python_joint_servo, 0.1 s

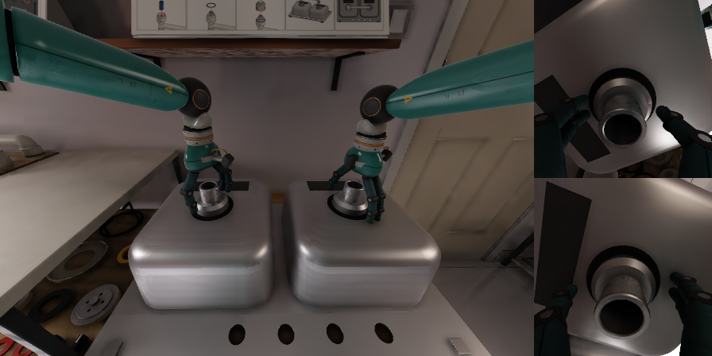R joints 78 42 -78 60 -96 70 11, 581 -223 -17, 3 1 -100, -91 -40 -3, 126, tips 0 -73 146, 12 72 147, -12 72 146. L joints 84 34 -84 57 -91 71 -169, 577 147 -4, 0 0 -100, -86 50 0, 91, tips 0 55 145, 12 -54 147, -12 -54 147. Torso joints 472. Base. Head 0 30. Camera 198 0 268, 87 0 -50, 0 -100 0
right.servo_j([1.353, 0.730, -1.365, 1.049, -1.673, 1.214, 0.194])
right.gripper.move(0.126)
right.move_thumb(0.000, -0.073, 0.146)
right.move_index(0.012, 0.072, 0.147)
right.move_middle(-0.012, 0.072, 0.146)
left.servo_j([1.462, 0.590, -1.469, 0.999, -1.597, 1.236, -2.951])
left.gripper.move(0.091)
left.move_thumb(0.000, 0.055, 0.145)
left.move_index(0.012, -0.054, 0.147)
left.move_middle(-0.012, -0.054, 0.147)
torso.move(0.472)
base.move(0.000, 0.000, 0.000)
head.move(0.000, 0.522)

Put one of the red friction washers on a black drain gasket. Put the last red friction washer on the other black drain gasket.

right.move_thumb(0.000, -0.073, 0.145)
right.move_index(0.012, 0.072, 0.146)
left.servo_j([1.449, 0.575, -1.473, 0.976, -1.603, 1.219, -2.957])
left.move_thumb(0.000, 0.054, 0.145)
